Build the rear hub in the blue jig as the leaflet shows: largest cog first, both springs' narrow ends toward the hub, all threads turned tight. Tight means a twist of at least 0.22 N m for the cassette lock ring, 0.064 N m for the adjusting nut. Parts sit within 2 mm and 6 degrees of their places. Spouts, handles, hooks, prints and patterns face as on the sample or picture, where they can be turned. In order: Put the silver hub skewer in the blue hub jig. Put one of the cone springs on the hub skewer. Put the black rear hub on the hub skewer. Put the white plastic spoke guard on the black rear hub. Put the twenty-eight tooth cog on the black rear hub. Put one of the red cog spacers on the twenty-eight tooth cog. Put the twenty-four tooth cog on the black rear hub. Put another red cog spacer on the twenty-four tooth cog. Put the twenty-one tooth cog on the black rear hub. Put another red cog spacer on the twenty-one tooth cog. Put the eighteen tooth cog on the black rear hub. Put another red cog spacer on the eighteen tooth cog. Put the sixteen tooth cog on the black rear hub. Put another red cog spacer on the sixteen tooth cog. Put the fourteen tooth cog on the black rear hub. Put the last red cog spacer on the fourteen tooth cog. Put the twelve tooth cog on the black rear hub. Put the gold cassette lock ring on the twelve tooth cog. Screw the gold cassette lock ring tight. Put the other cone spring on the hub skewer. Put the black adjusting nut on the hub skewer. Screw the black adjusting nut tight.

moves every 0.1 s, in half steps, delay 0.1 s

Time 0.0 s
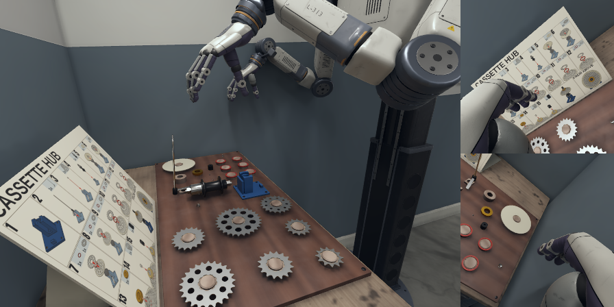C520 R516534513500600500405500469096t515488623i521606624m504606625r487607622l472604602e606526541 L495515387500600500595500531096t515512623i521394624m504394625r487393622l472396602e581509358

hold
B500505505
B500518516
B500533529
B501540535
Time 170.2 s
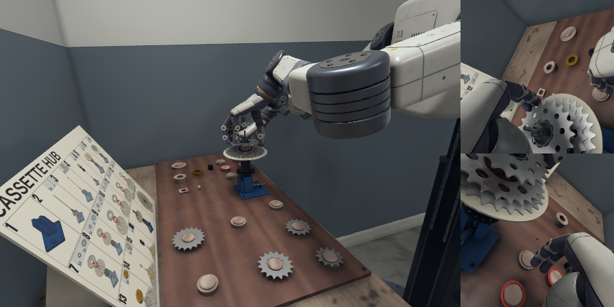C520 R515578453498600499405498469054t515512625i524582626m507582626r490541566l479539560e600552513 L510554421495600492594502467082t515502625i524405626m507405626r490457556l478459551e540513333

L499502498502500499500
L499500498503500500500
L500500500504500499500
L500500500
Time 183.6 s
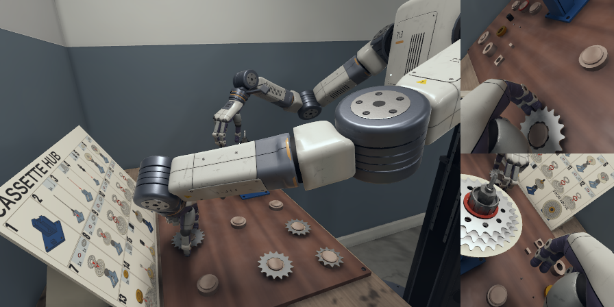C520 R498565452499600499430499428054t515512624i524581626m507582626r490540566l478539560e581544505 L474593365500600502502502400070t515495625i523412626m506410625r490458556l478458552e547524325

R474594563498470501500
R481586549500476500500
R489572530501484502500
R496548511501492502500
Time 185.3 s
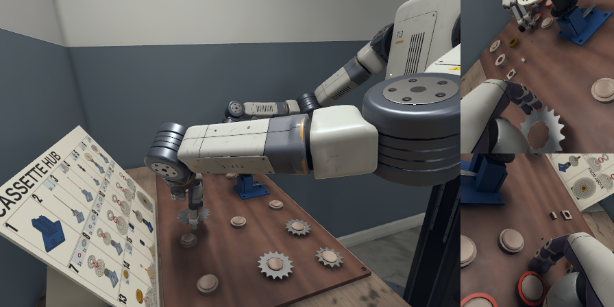C520 R493592465499600499447499415054t515512624i524581626m507582626r490540566l478539560e583547504 L479579372499600502509502400070t515495625i523412626m506410625r490458556l478458551e550520314

L545412569501484502500
L545414569500482500500
L546414571500482500500
L547418572501482502500e492460494
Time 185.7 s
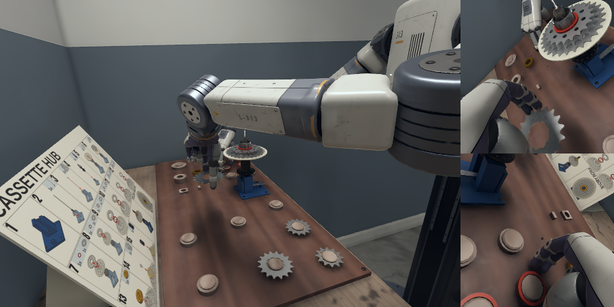C520 R493592465499600499447499415054t515512624i524581626m507582626r490540566l478539560e583547504 L488562386497600502521502402070t515495625i523412626m506410625r490458556l478458551e552514307

L550422576501482502500
L553428579501480502500
L555436584501480502500
L558450592501480502500
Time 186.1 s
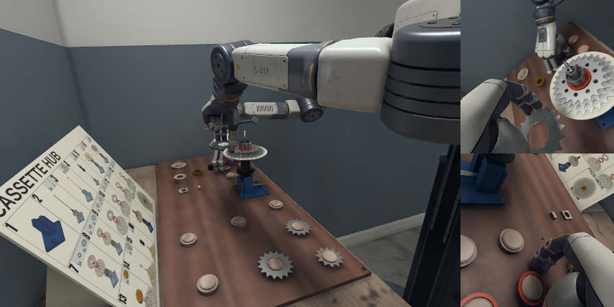C520 R493592465499600499447499415054t515512624i524581626m507582626r490540566l478539560e583547504 L498546401495600502533503406070t515495625i523412626m506410625r490458556l478458551e550507307

L558470592500482500500
L554506580498484504500
L543538563496488508500
L526558538496492511500
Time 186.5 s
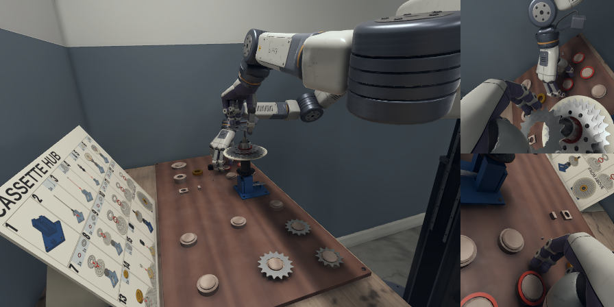C520 R493592465499600499447499415054t515512624i524581626m507582626r490540566l478539560e583547504 L509543418492600500544504410070t515495625i523412626m506410625r490458556l478458551e545504316

L512554514496498508500e499520511
L503536500
hold
hold
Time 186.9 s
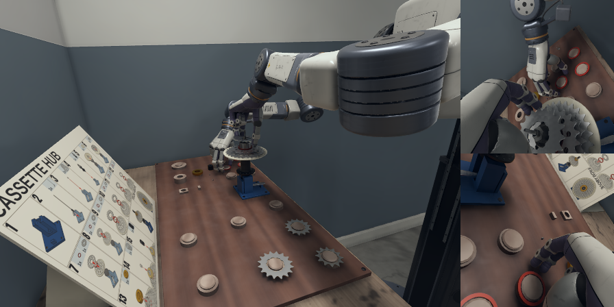C520 R493592465499600499447499415054t515512624i524581626m507582626r490540566l478539560e583546504 L511552421488599498545504411070t515495625i523412626m506410625r490458556l478458551e544508319

hold
L500502503498496501500
L500506503
L501510504498496501500
L501508502501496502500
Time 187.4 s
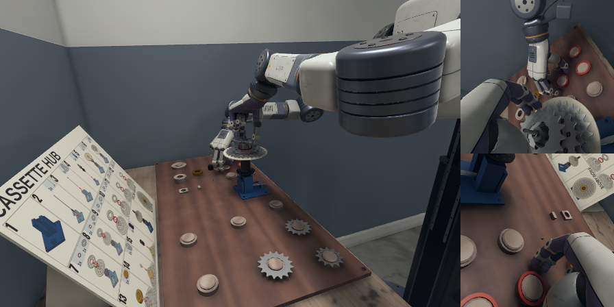C520 R493592465499600499447499415054t515512624i524581626m507582626r490540566l478539560e583547504 L511552422487599497547504412070t515495625i523412626m506410625r490458556l478458551e544509320

L500506500
L497504497500498500500
L496504498
L497502500500500497500
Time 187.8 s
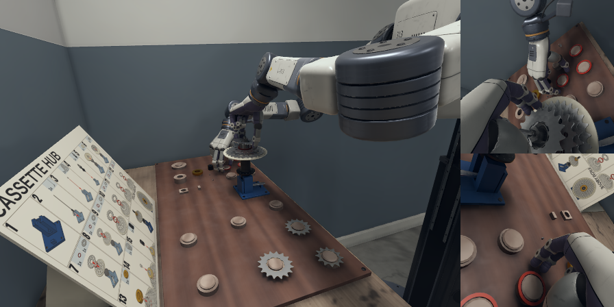C520 R493592465499600499447499415054t515512624i524581626m507582626r490540566l478539560e583547504 L511554422486599497548504413070t515495625i523412626m506410625r490458556l478458551e544510320

hold
L499502498503500497500
hold
L499502498500500497500
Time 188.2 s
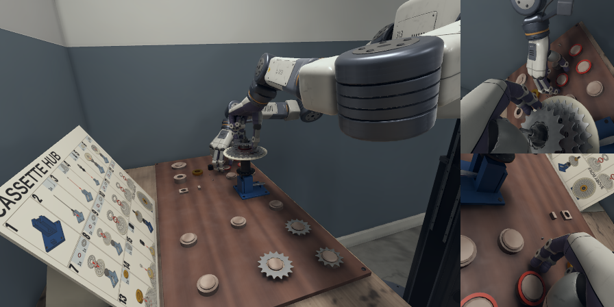C520 R493592465499600499447498415054t515512624i524581626m507582626r490540566l478539560e583547504 L511554422488599498548504413070t515495625i523412626m506410625r490458556l478458551e544510320

L500500500500500497500
L500500500502500496500
hold
L499502498502500496500
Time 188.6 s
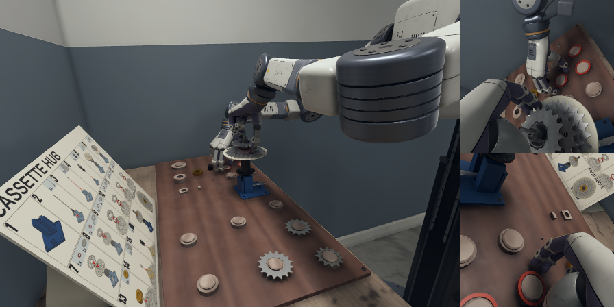C520 R493592465499600499447498415054t515512624i524581626m507582626r490540566l478539560e583547504 L511554422490599499549504413069t515495625i523412626m506410625r490458556l478458551e544510320

hold
L500502500502500496500
L500504500
L500506500503500497500
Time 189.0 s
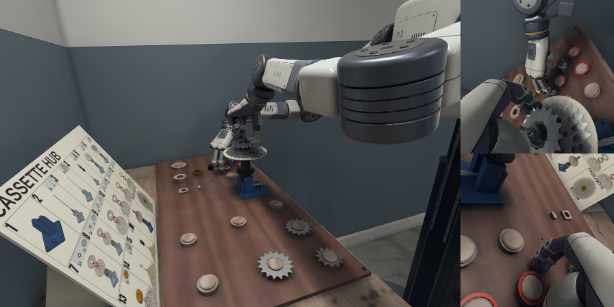C520 R493592465499600499447498415054t515512624i524581626m507582626r490540566l478539560e583547504 L511555422492600500549504413069t515495625i523412626m506409625r490458556l478458551e544510319

L500508500502500496500
L499508498503500495500
hold
Lt501492499i499507499m501508499r500499500l500500499
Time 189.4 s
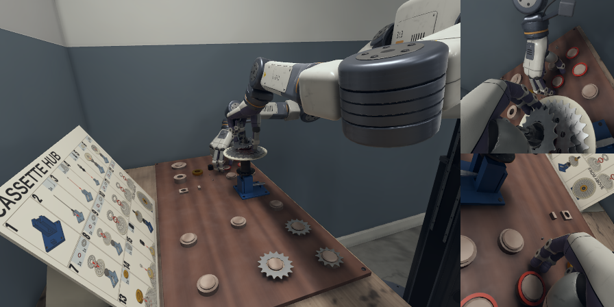C520 R493592465499600499447499415054t515512624i524581626m507582626r490540566l478539560e583547504 L511556422495600502549504413064t515491625i523414626m506411625r490458556l478458551e545511319

L500502500m501509499
Lt500492499i499507499
Lt500491500i499505500
hold
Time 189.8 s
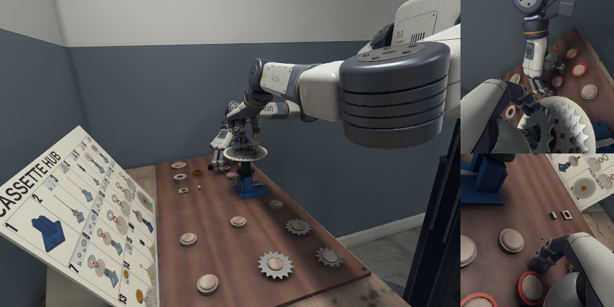C520 R493592465499600499447499415054t515512624i524581626m507582626r490540566l478539560e583547504 L511556422496600502549504413061t516491624i523417625m507413625r490457556l478458551e545512319

Lt500496500i500502500m500503500
Lt500501500i500501500m500501500
Lt500503500i500498500m500498500
Lt500504500i500496500m500496500
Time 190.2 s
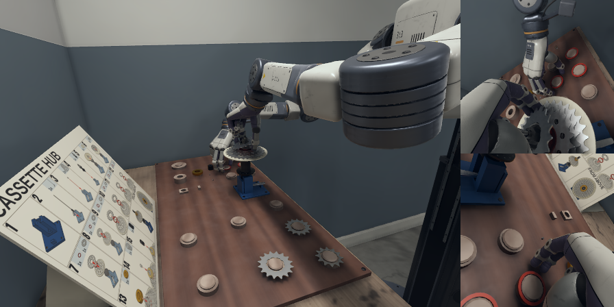C520 R493592465499600499447499415054t515512624i524581626m507582626r490540566l478539560e583547504 L511556422496600502549504413062t516491624i523416625m507412626r490457556l478458551e545512319

Lt500510500i500488500m500489500r500501502l500501501
Lt499516500i500483500m500485500r500502504l501502505
Lt499515499i500486499m499491499r500501503l501501504
Lt500507499i500496499m499498499r500501506l501502504
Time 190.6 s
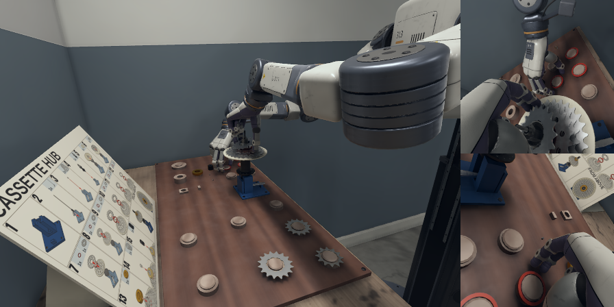C520 R493592465499600499447499415054t515512624i524581626m507582626r490540566l478539560e583547504 L511556422496600502549504413084t516502624i523403626m507401626r490458558l478460552e545512319

Lt500499500i500502500l501501504
Lr500501505
Lr500500502l500499503
Lr500500502l500500501
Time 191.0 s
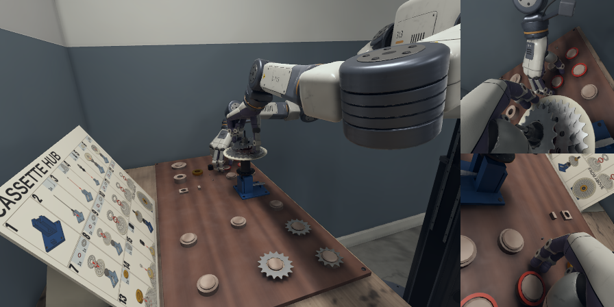C520 R493592465499600499447499415054t515512624i524581626m507582626r490540566l478539560e583547504 L511556422496600502549504413093t515508624i523400625m506399625r490460564l479461558e545512319

Li501500500l500500501
hold
L500500500500502497500
L497498500502504496500
L497496500503506495500
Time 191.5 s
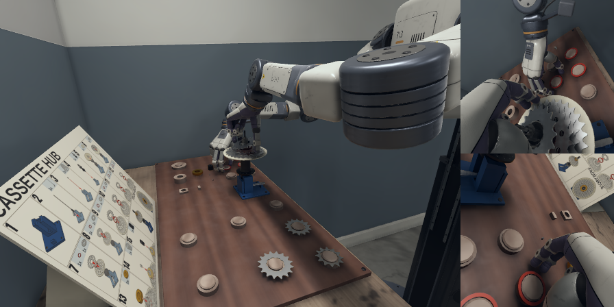C520 R493592465499600499447499415054t515512624i524581626m507582626r490540566l478539560e583547504 L511556422497600502548503412092t515507624i524400625m506399625r490460566l479461559e545512319

L499494498502506493500
L500494500502506493500
L497496500502506493500
L497498500502508493500
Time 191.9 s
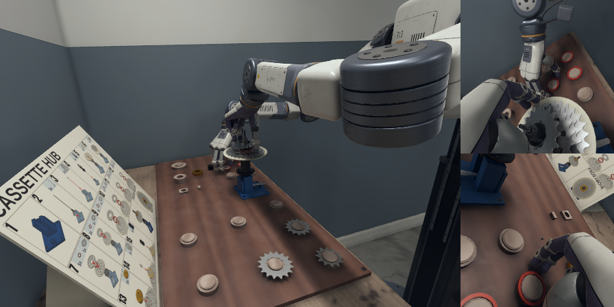C520 R493592465499600499447499415054t515512624i524581626m507582626r490540566l478539560e583547504 L511555422501600504544503410092t515507624i524400625m506399625r490460566l479461559e545511319

L499498498502508493500
L500498500502506493500
L500498500502506493500
L500498500502506493500
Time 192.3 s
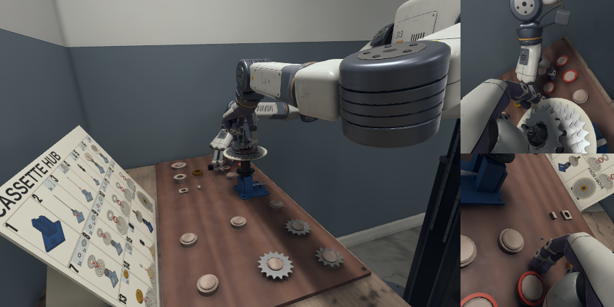C520 R493592465499600499447499415054t515512624i524581626m507582626r490540566l478539560e583547504 L511555422506600505540502408092t515507624i524400625m506399625r490460566l479461559e544511319

L499500498503506495500
L499500498503506495500
L497500500502506493500
L497500500502506493500
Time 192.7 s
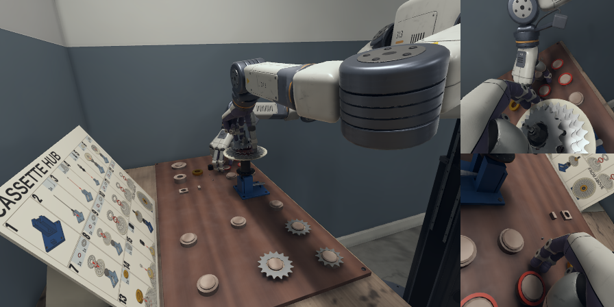C520 R493592465499600499447499415054t515512624i524581626m507582626r490540566l478539560e583547504 L511555421511599507536502407092t515507624i524400625m506399625r490460566l479461559e545512319

L500500500502508493500
L499500498502508493500
L499500498502506493500
L497500500502506493500
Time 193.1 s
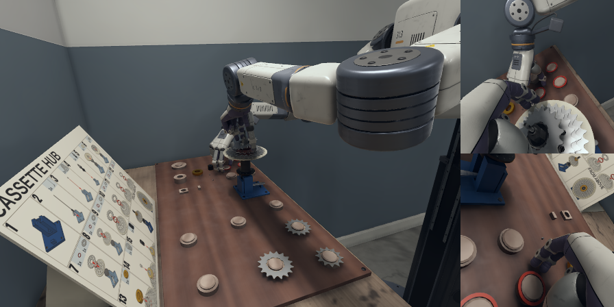C520 R493592465499600499447499415054t515512624i524581626m507582626r490540566l478539560e583547504 L511555421516598507531502405092t515507624i524400625m506399625r490460566l479461559e544513321

L497500500504506492500
L497500500504506492500
L500500500502506493500
L500500500503506495500
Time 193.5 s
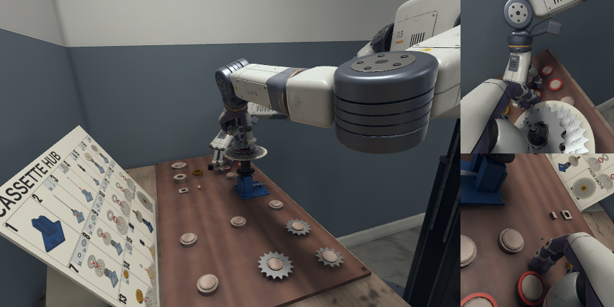C520 R493592465499600499447499415054t515512624i524581626m507582626r490540566l478539560e583547504 L510555421522597509528502404092t515507624i524400625m506399625r490460566l479461559e544514322

L500500500503506495500
L499500498502506493500
L499500498501506494500
hold
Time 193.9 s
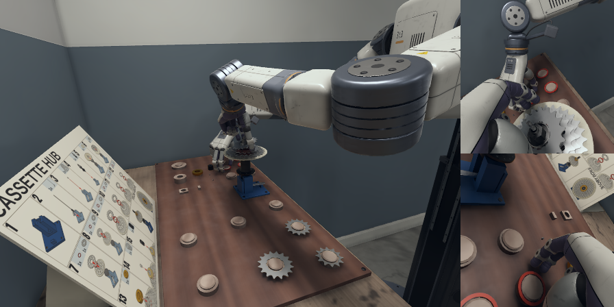C520 R493592465499600499447499415054t515512624i524581626m507582626r490540566l478539560e583547504 L511554421526596509524503403092t515507624i524400625m506399625r490460566l479461559e544515323

hold
hold
L500500500t500494500i500506500m500506500
hold
Lt500494500i500505500m500506500
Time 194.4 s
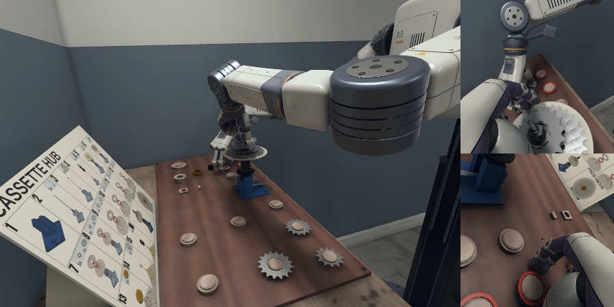C520 R493592465499600499447499415054t515512624i524581626m507582626r490540566l478539560e583547504 L510555421527596509523503403085t515504624i524404625m506402625r490460566l479461559e544515324

Lt500494500i500505500m500506500
Lt500494500i500506500m500506500
Lt500494500i500506500m500506500
Lt500499500i500506500m500500501
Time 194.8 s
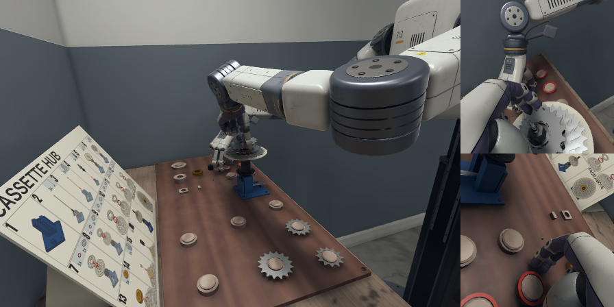C520 R493592465499600499447499415054t515512624i524581626m507582626r490540566l478539560e583547504 L510555421527596509523503403072t515497624i524410625m506409625r490460566l479461559e544515324

Lt500496500i500502500m500502500
Lt500491500i499503500m500504500r500500498l500499498
Lt500486500i499505500m500507499r500500497l501500497
Lm500506500l501499497
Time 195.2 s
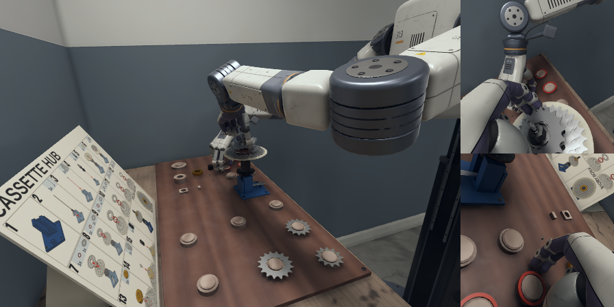C520 R493592465499600499447499415054t515512624i524581626m507582626r490540566l478539560e583547504 L510555421527596509523503403071t515496624i524411625m506409625r490460565l478461558e544515324

Lt500486500i499508500m500508499r500500497l501499497
Lt500487500r500500497
Ll500500498
Lr500500497l500500498
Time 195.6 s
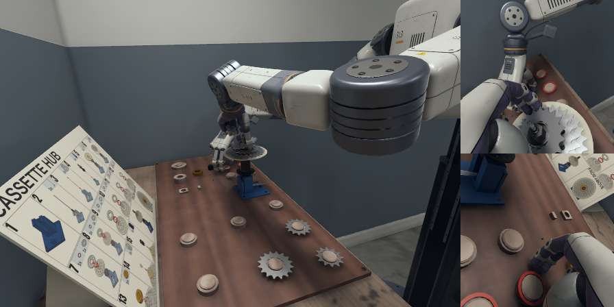C520 R493592465499600499447499415054t515512624i524581626m507582626r490540566l478539560e583547504 L510555421527596509523503403069t515495624i524412625m506410625r490460561l479460555e544515324

hold
Lr500499497l500499498
hold
L500500500500500503500
Lr500499498l500499499
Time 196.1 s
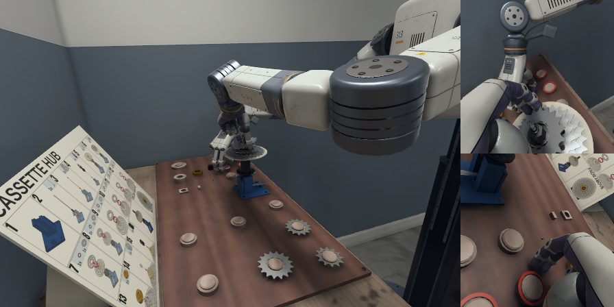C520 R493592465499600499447499415054t515512624i524581626m507582626r490540566l478539560e583547504 L510555421527596509523503403069t515496624i524412625m506410625r490459557l478459552e544515324

hold
L500500500500500503500
Le497488497
hold
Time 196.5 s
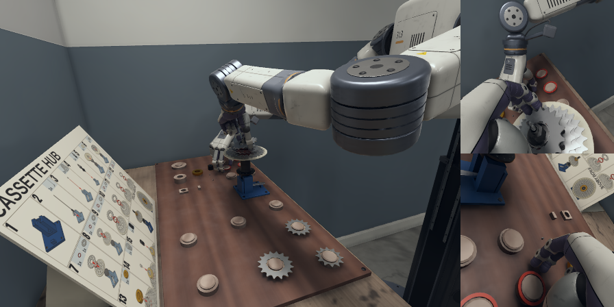C520 R493592465499600499447499415054t515512624i524581626m507582626r490540566l478539560e583547504 L511555421525597509523503403069t515496624i524412625m506410625r490458556l478458551e544515323

L499498498498500501500
hold
L500500500500500503500
L500500500500500503500
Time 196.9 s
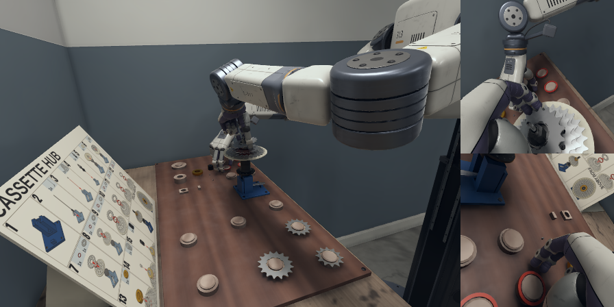C520 R493592465499600499447499415054t515512624i524581626m507582626r490540566l478539560e583546504 L510554421524597508523503403069t515496624i524412625m506410625r490458556l478458551e543513323

hold
L500500500500500503500
L500500500
hold
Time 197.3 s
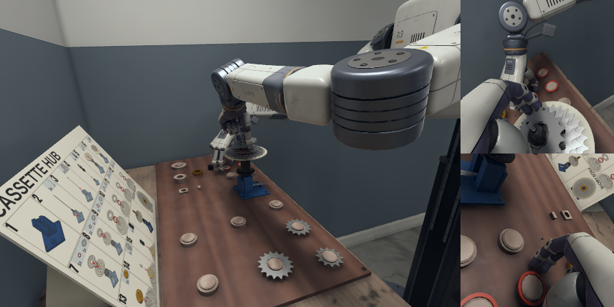C520 R493592465499600499447499415054t515512624i524581626m507582626r490540566l478539560e583546504 L510555421522597508522503403069t515496624i524412625m506410625r490458556l478458551e543513323

L500500500498500501500
L500500500500500503500
hold
L500498500500500503500
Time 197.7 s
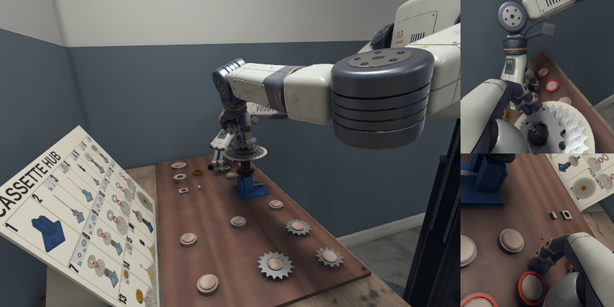C520 R493592465499600499447499415054t515512624i524581626m507582626r490540566l478539560e583546504 L510555421521598508522503403069t515496624i524412625m506410625r490458556l478458551e543513322

hold
hold
L500500500498500501500
L502500499500500503500
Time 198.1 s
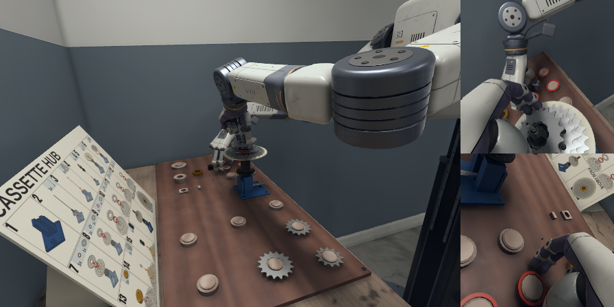C520 R493592465499600499447499415054t515512624i524581626m507582626r490540566l478539560e583546504 L510554421520598507522503403069t515495624i524412625m506410625r490458556l478458551e543512322

hold
L502500499500500503500
Lt499489499i500507500m501509499r499499500
Lt499490500
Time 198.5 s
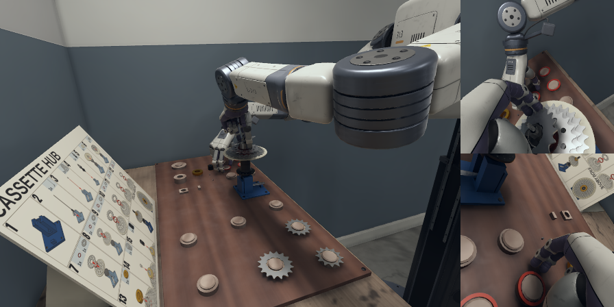C520 R493592465499600499447499415054t515512624i524581626m507582626r490540566l478539560e583546504 L510554421517598507522503403061t515489624i523415625m506412625r490458556l478458551e544512322

L500500500498500501500i500508500m500509500
Lt501494500i500506500m500505501
L500500500500500503500t501497500r500500501
Lt501497500i500504500m500504500r500500502l501501501
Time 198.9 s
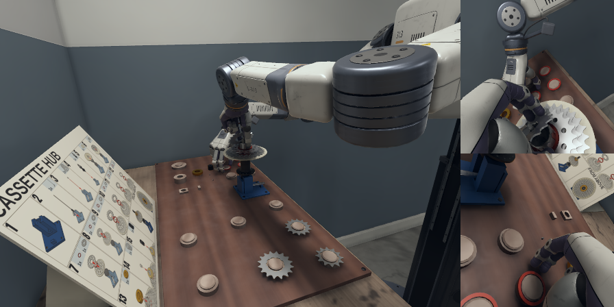C520 R493592465499600499447499415054t515512624i524581626m507582626r490540566l478539560e583546504 L510554421517598506522503403040t515478624i524424625m506422625r489457556l478458551e544512322

Lt500497500i500505500m500504500r500501502l501501502
Lt500496500m500504500r500501502
L500500500t500496499i500504499m500505499
Lt500495499i500504499m500506499l500500501
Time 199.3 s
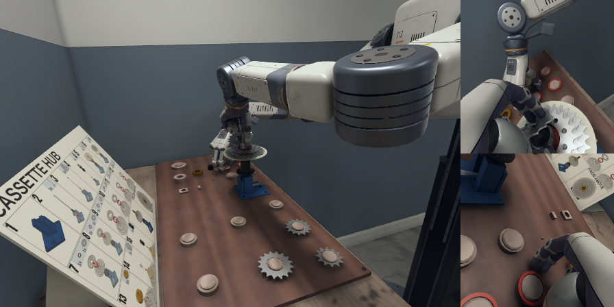C520 R493592465499600499447498415054t515512624i524581626m507582626r490540566l478539560e583546504 L510554421516599507522503403036t515477624i524427625m507424625r490458559l478459553e544512322

hold
Lt501495499
hold
hold
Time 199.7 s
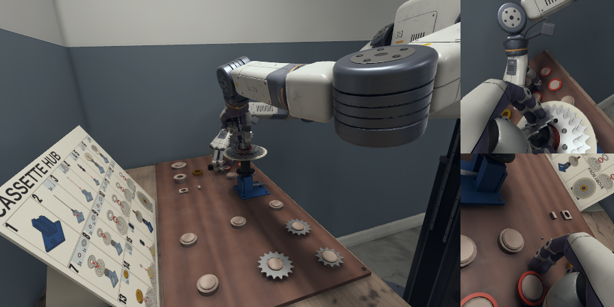C520 R493592465499600499447498415054t515512624i524581626m507582626r490540566l478539560e583546504 L510554421516599507522503403034t515476624i524429625m507425625r490458559l478459554e544512322

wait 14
Li499502500
hold
hold
hold
hold
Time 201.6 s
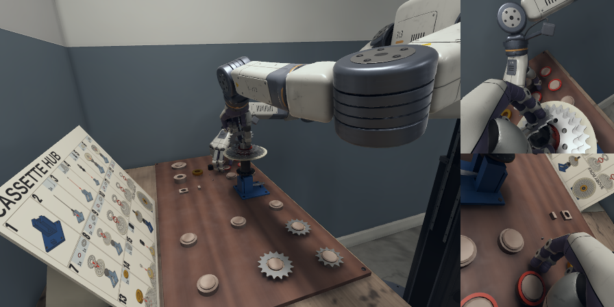C520 R493592465499600499447498415054t515512624i524581626m507582626r490540566l478539560e583546504 L510554421516599507522503403034t515476624i523428625m507425625r490458559l478459554e544512322

Lt500495499
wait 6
Lm499505499
hold
hold
Lm500505499
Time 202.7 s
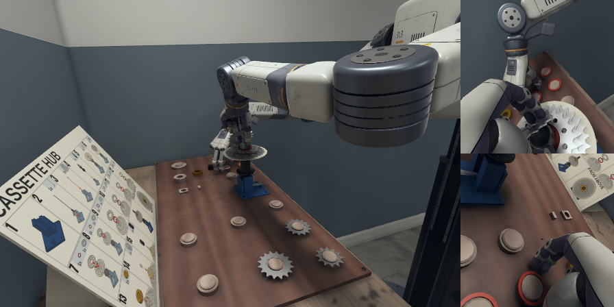C520 R493592465499600499447498415054t515512624i524581626m507582626r490540566l478539560e583546504 L510554421516599507522503403034t515476624i523428625m506426625r490458559l478459554e544512322

hold
Li500502500
hold
hold
Lt499495499
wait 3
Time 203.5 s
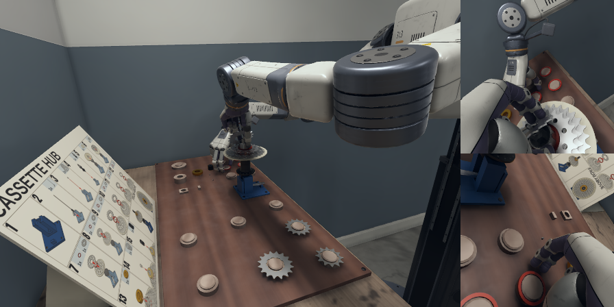C520 R493592465499600499447498415054t515512624i524581626m507582626r490540566l478539560e583546504 L510554421516599507522503403034t515476624i523428625m506426625r490458559l478459554e544512322

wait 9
Lt500496500
hold
hold
Lt501495499
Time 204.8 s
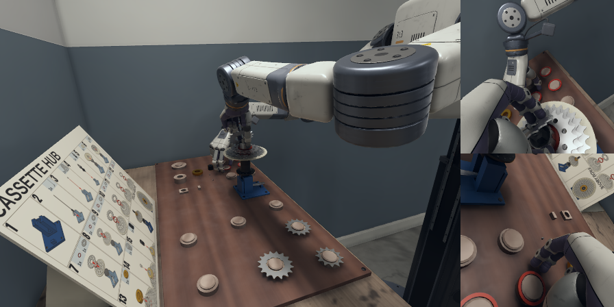C520 R493592465499600499447498415054t515512624i524581626m507582626r490540566l478539560e583546504 L510554421516599507522503403034t515476624i523428625m506426625r490458559l478459554e544512322

hold
hold
hold
hold
hold
Lt500495499
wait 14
Li500502500
hold
Lt499496499
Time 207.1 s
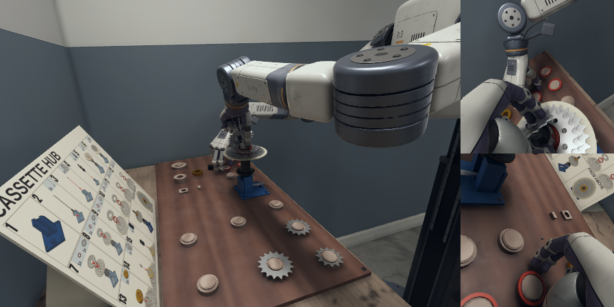C520 R493592465499600499447498415054t515512624i524581626m507582626r490540566l478539560e583546504 L510554421516599507522503403034t515476624i523428626m506426625r490458559l478459554e544512322

hold
hold
Lt500495499
hold
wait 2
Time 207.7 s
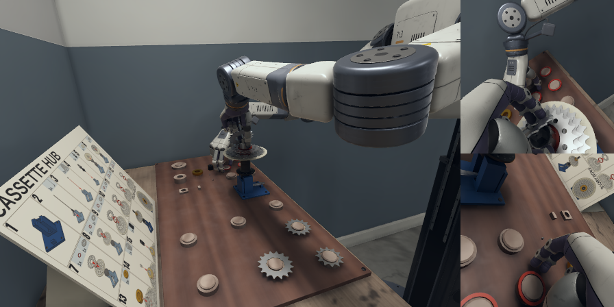C520 R493592465499600499447498415054t515512624i524581626m507582626r490540566l478539560e583546504 L510554421516599507522503403034t515476624i524428626m506426625r490458559l478459554e544512322

hold
hold
hold
hold
hold
hold
hold
hold
hold
hold
hold
Lt501495499
hold
hold
hold
hold
hold
hold
hold
hold
Lt500496499
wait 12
Lt500497500m500504499
Lt500499500i500501500m500501500
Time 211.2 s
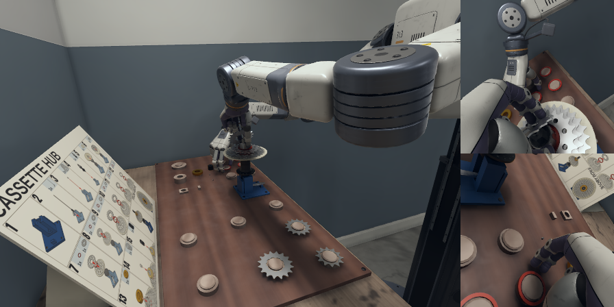C520 R493592465499600499447498415054t515512624i524581626m507582626r490540566l478539560e583546504 L510554421516599507522503403034t515476624i524428626m506426625r490458559l478459554e544512322

Lt500501500i500499500m500499500
Lt500503500i500496500m500497500
Lt500505500i500494500m500495500
Lt500517500i500482499m500482499r500500502l500500502
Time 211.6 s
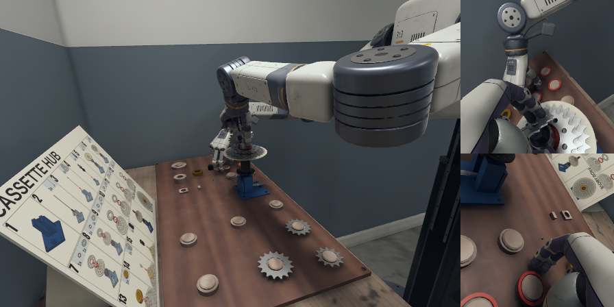C520 R493592465499600499447498415054t515512624i524581626m507582626r490540566l478539560e583546504 L510554421516599507522503403038t515478624i524426626m507424625r490458559l478459554e544512322

Lt500526500i500477499m500474499l500500503
Li500480499m500482500l500500502
Li500490500r500500502l500500502
Lt500504500
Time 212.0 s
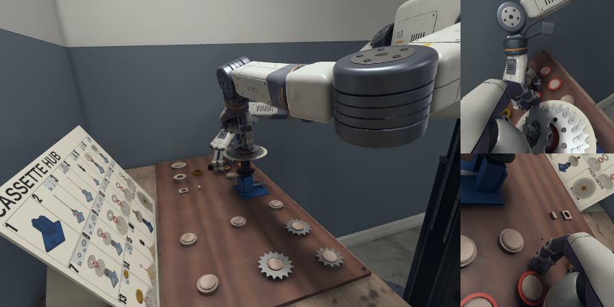C520 R493592465499600499447499415054t515512624i524581626m507582626r490540566l478539560e583547504 L510554421516599507522503403087t515503624i524402625m507400625r490458561l478459556e544512322

Lm500501500r500500502
Li500501500r500500502l501500501
Lr500500502
hold
Lr500501501l500501501
